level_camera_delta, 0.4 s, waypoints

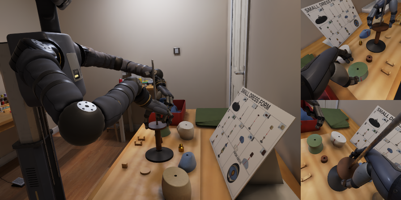R 3 315 803, -8 97 24, 95 0 31, 72, tips 16 4 125, 24 91 125, 6 91 125, -10 43 56, -22 42 51. L 34 329 1054, -30 90 -32, -72 0 69, 50, tips 15 -14 124, 23 -79 125, 6 -79 125, -10 -40 66, -21 -39 60. Base. Camera 1270, -2 25 97, 100 8 0

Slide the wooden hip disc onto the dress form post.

R501506499500500500485t499504500i500498500m500497499r500500500l500500500 L500500500500500500499t500500500i500499500m500500500r500499499l501500499 B500500500
